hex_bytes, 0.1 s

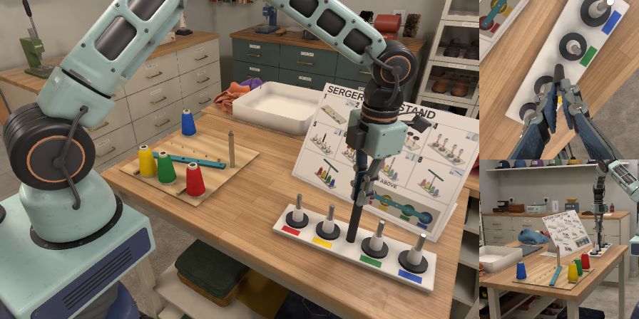R 249 441 535, 0 100 0, 27 0 -96, 8. Base. Camera 597, -1 54 84, 100 3 0

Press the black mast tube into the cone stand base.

8028068067F9809802D7E800800800
